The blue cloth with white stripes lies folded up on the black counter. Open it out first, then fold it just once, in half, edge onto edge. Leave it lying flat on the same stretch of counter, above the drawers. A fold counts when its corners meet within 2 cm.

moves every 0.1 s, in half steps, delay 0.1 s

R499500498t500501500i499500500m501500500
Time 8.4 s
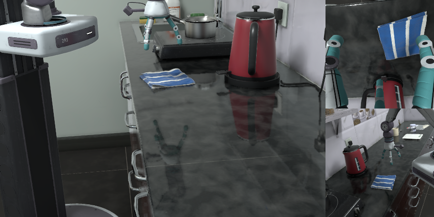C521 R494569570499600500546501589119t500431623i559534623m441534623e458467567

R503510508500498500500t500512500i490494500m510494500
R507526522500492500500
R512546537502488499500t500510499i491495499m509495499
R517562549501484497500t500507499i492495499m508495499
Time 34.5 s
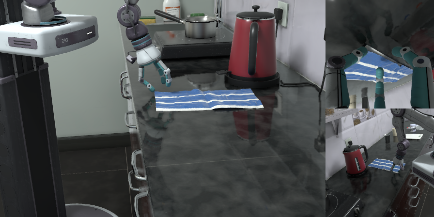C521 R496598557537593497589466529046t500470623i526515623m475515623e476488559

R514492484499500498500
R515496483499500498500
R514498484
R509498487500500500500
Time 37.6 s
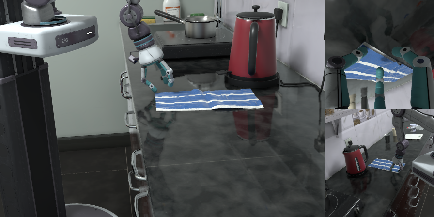C521 R498599557537593496589466530046t500470623i526515623m475515623e476488558

hold
R514484489501500509500t500489500i510506500m489506500
R531470478502502518500t500477500i520512500m479512500
R540470470504508521500t500478500i520511500m480512500
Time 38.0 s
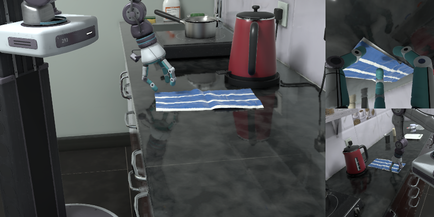C521 R500597555533594496591469529057t500464624i530517623m470517624e475486558

R542480469506516520500
R540490470508524516500
R537498472507530512500
R534502471506532510500
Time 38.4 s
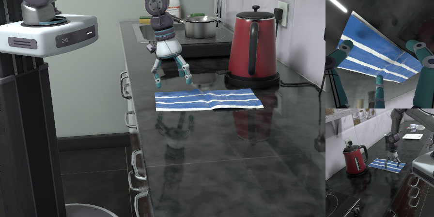C521 R508593550520598497597481515094t500446624i547527623m453527624e473484555

R534504471505532508500
R533504474505532508500
R534504476505532508500
R534502476505532508500
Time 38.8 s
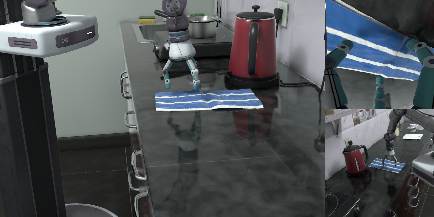C521 R517594544511599498599489489095t500446623i547527623m453527623e477491552

R533502474504532507500
R533504474504532507500
R534504476505532508500
R534508476504530510500
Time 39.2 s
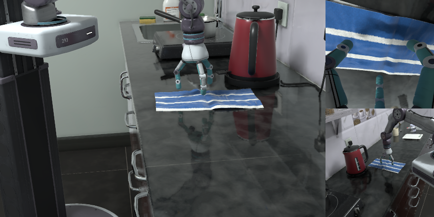C521 R523595539505600499595495468095t500446623i547527623m453527623e479497549

R531514478503528508500
R519522485502520503500
R507528493
R501528497
